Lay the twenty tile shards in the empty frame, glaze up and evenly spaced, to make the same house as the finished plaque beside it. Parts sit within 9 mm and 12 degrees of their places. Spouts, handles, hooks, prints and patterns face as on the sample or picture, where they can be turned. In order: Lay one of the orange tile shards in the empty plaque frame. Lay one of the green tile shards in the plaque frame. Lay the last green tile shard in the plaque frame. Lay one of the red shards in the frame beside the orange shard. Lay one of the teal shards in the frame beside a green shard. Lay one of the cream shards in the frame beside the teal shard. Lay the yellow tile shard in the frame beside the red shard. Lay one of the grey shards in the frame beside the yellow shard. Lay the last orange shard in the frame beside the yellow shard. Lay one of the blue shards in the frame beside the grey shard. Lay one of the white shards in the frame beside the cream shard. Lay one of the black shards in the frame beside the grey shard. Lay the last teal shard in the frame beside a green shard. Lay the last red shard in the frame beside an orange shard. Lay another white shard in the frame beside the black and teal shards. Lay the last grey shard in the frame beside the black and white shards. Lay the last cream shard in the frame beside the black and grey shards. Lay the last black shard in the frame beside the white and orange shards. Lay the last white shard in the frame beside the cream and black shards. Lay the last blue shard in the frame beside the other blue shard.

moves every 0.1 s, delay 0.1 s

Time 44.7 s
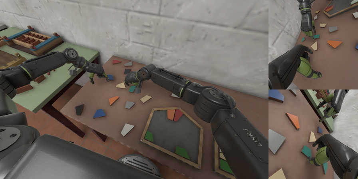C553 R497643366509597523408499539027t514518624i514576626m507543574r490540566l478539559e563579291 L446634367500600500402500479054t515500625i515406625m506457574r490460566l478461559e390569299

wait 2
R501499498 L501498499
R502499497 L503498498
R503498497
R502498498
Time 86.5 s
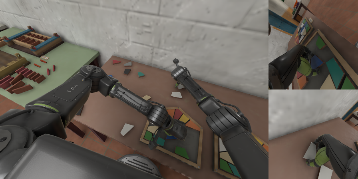C553 R583649371498597525600500509042t515508625i515588626m507543573r490540565l479539559e576592282 L548647288510597521409500541035t515487624i515420625m506456568r490458559l478460554e457582324

R500494499t501515499i501485499m500500497r500500497 L499497499t500499500m500501505r500500502l501500502
R500486499m500500497r500500497l501500497 L499491499m500501504r500500502
R499479497500497500500m500500497l500500498 L497485502500499500500
R497474494500492500500m500500497r500500497l500500498e521495495 L494481506500496500500r500500502l500500502
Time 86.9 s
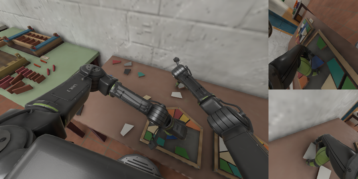C553 R583646371498597525600500510041t515508625i515586625m507543569r490540561l479540556e577591282 L548645288510597521409500540034t515487624i515420625m506457574r490459562l479460557e457582324

R494477489500484500500m500500497l500500498 L488484512501492500500r500500502
R491485484500475500500 L480490519501487499500r500500502l500500502
R489493479499467500500m500500497r500501497l500501498 L473496525502483499500
R487497477500462500500 L469498528502481500500r500501501
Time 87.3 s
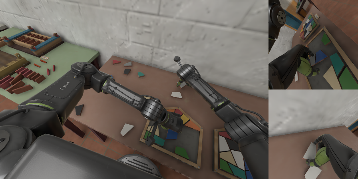C553 R580639366491597523593500538041t515508625i515586625m507543566r490540559l479540554e589592276 L542639295507597524403500526034t515487624i515420625m506457574r490459565l478460559e450579325

R485498476500459501500e538499467 L467499527502480500500r500501501e466503496
R485498475500458501500m500501498r500501499l500501499e535494470 L465500526503479500500e467502494
R486498476500458500500e530491473 L464500525503478500500
R485499476500458500500e525488478 L463499524502479501500
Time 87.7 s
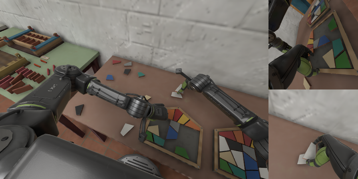C553 R573638355479597512547499588042t515508625i515586625m507544563r490542557l478541552e609591259 L525639309498596528400500491034t515487624i515420625m506457574r490460566l478460559e431582322

R484498477500458501500m500501499r500501499l500501499 L462499522502479501500
R485498478500459501500 L461499520503479501500
R485498477500459501500 L460500518503479501500
R484498477500458501500 L460500517502479501500
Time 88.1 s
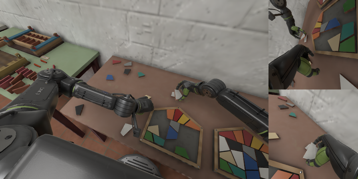C553 R567638345477597499495500600042t515508625i515586625m507545562r490542556l478542551e615587254 L510639318489595529407500464034t515487624i515420625m506457574r490460566l478460559e421582319

R484497478500458501500 L459500515502479501500e476496489
R484498478500458501500 L458500513502479502500
R483498477500458501500 L457499512502479502500
R483498477500458501500 L456499510502479502500
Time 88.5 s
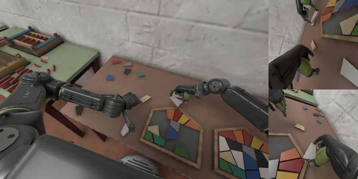C553 R561638335481597486437500578042t515508625i515586625m507545562r490542556l478542551e616584254 L492639324478594526423500437034t515487624i515420625m506457574r490460566l478460559e410581313

R483498476500458501500 L455499508502479502500
R483498476500459500500 L454500507501479502500e479490487
R483499476500459500500 L453500506501479503500
R483499475500458500500 L452499504501479503500
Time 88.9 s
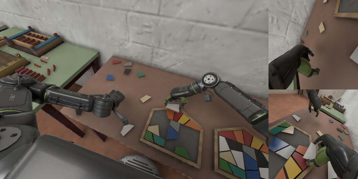C553 R554638324493597477404499527042t515508625i515586625m507545562r490542556l478542551e610586261 L472640328468593519446499416034t515487624i515420625m506457574r490460566l478460559e399579307

R483499475500458500500e480497523 L451499502501479502500
R484499474500459500500e480495522 L450499500501479502500
R484498474500459500500 L449499498501479503500
R484498474500458500500 L449499497501479503500
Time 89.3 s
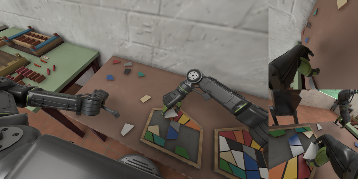C553 R547638313508597478406499465042t515508625i515586625m507545562r490542556l478542551e603585270 L450640329461592509476499403034t515487624i515420625m506457574r490460566l478460559e390574298

R484500474500459500500 L448501496500479503500
R484501474500460500500e479498516 L448502494500480503500
R486504476500464500500e482491517 L455505493500482502500
R490506481500471500500e484490515 L465509493500486502500
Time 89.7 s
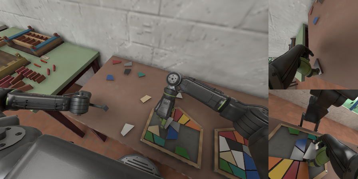C553 R540639303519597487444500417042t515508625i515586625m507545562r490542556l478542551e594585278 L427641327456590497506499400034t515487624i515420625m506457574r490460566l478460559e381566289

R494507487500480500500e488491511 L477509495500491502500
R497505492500489500500e492493507 L489507497500496501500
R499502496500496500500e496496504 L496504499
R500500498500499500500e498498502 L500500499
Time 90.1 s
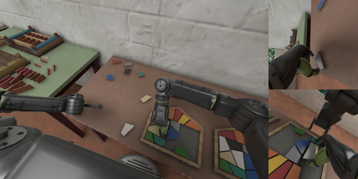C553 R538642298522597492467500406042t515508625i515586625m507545562r490542556l478542551e589581282 L418645325456589491518499402034t515487624i515420625m506457574r490460566l478460559e379564285

hold
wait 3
R501499499
L502499499
R502500499
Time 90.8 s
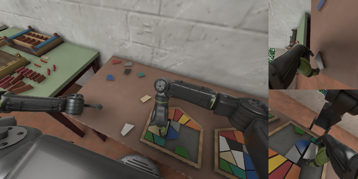C553 R538642298522597492467500405042t515508625i515586625m507545562r490542556l478542551e589580283 L418645325455589491518499402034t515487624i515420625m506457574r490460566l478460559e379564285

hold
R501499499
hold
R500499499 Lt500506500i500494500
R500502499 L501501499t500509500i500491500
